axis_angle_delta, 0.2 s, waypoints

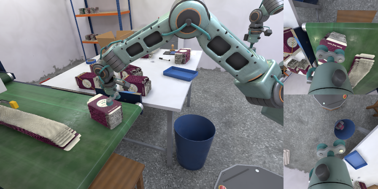R 425 -115 1033, 0 0 -100, 0 100 0, 40. L 434 695 951, 28 -8 -96, -46 86 -21, 40. Camera -214 775 1343, 82 -28 -51, -36 -93 -8

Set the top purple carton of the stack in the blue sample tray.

right position: 0.0 0.0 0.0
left position: 0.1 1.5 0.1; rotation: 0.08 -0.93 0.37 0.7
